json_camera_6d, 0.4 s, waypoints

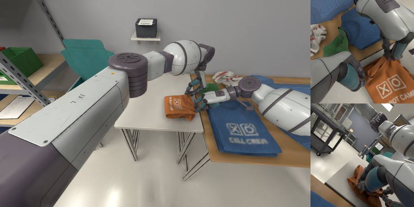R 250 33 665, -39 53 75, -92 -23 -32, 0, tips 21 47 154, 30 65 156, 5 60 155. L 219 -71 760, -58 59 56, -81 -41 -41, 0, tips 22 -48 152, 30 -68 154, 6 -69 153. Base. Head 0 48. Camera 584, 0 -67 -74
{"right": {"position": [0.250, 0.033, 0.665], "rotation": [-0.002, 0.817, -0.576, -0.921, -0.226, -0.317], "gripper": 0.000, "thumb": [0.021, 0.047, 0.154], "index": [0.030, 0.065, 0.156], "middle": [0.005, 0.060, 0.155]}, "left": {"position": [0.219, -0.071, 0.760], "rotation": [0.011, 0.699, -0.715, -0.813, -0.410, -0.413], "gripper": 0.000, "thumb": [0.022, -0.048, 0.152], "index": [0.030, -0.068, 0.154], "middle": [0.006, -0.069, 0.153]}, "base": [0.000, 0.000, 0.000], "head": [0.001, 0.839]}

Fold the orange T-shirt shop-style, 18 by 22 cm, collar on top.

{"right": {"position": [0.251, 0.038, 0.670], "rotation": [-0.003, 0.817, -0.576, -0.923, -0.223, -0.313], "gripper": 0.000, "thumb": [0.025, 0.080, 0.140], "index": [0.028, 0.042, 0.146], "middle": [0.007, 0.052, 0.150]}, "left": {"position": [0.221, -0.067, 0.765], "rotation": [0.009, 0.701, -0.714, -0.812, -0.411, -0.414], "gripper": 0.000, "thumb": [0.022, -0.057, 0.149], "index": [0.030, -0.062, 0.152], "middle": [0.006, -0.067, 0.152]}, "base": [0.000, 0.000, 0.000], "head": [0.000, 0.839]}
